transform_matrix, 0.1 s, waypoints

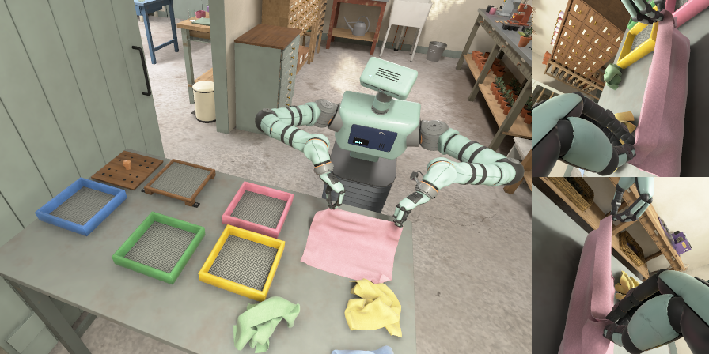R 613 -94 135, 22 0 -98, 47 88 11, 0, tips 12 33 103, 17 44 105, 4 45 104. L 614 126 135, 22 0 -97, -73 66 -17, 0, tips 13 -37 102, 18 -47 105, 3 -45 104. Base. Camera 1404 -91 858, -74 -22 -63, -32 94 4
right matrix: -0.854 0.472 0.219 0.613 0.484 0.875 0.002 -0.094 -0.190 0.108 -0.976 0.135; gripper: 0.000; thumb: 0.012 0.033 0.103; index: 0.017 0.044 0.105; middle: 0.004 0.045 0.104
left matrix: -0.647 -0.729 0.224 0.614 -0.748 0.663 -0.002 0.126 -0.147 -0.169 -0.975 0.135; gripper: 0.000; thumb: 0.013 -0.037 0.102; index: 0.018 -0.047 0.105; middle: 0.003 -0.045 0.104
base: 0.000 0.000 0.000

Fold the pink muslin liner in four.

right matrix: -0.894 0.429 0.129 0.566 0.433 0.901 0.002 -0.094 -0.116 0.057 -0.992 0.094; thumb: 0.014 0.044 0.099; index: 0.018 0.037 0.101; middle: 0.003 0.043 0.103
left matrix: -0.650 -0.730 0.212 0.568 -0.747 0.665 -0.002 0.126 -0.140 -0.159 -0.977 0.094; thumb: 0.014 -0.043 0.100; index: 0.018 -0.039 0.102; middle: 0.003 -0.045 0.103
base: 0.000 0.001 -0.001
